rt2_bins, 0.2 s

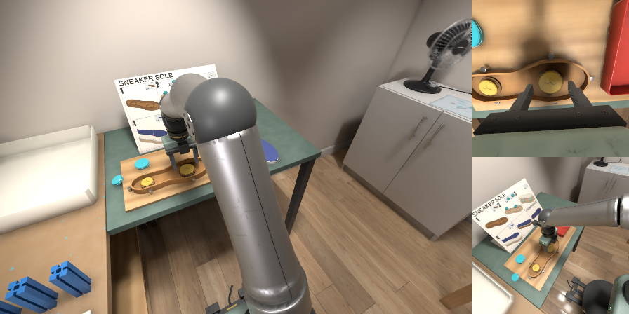R 580 35 61, 0 0 -100, 0 -100 0, 68. Camera 8 113 572, 67 -33 -66, -44 -90 0

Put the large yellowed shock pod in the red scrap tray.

0 128 128 121 128 128 128 97
